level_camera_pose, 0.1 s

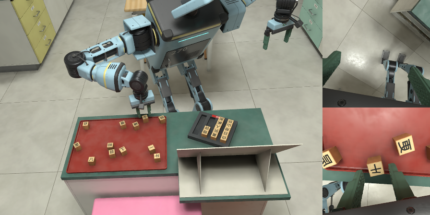R -162 992 957, -1 100 0, -95 -1 -30, 40. L 481 774 1160, 0 100 0, -92 0 -40, 110. Base. Camera 1056, -6 71 71, 100 8 0
R459748489499600500405499470040 L620694540500600500408500460110 B500500500

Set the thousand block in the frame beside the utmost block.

R460751490500600501405500470040 L620693540
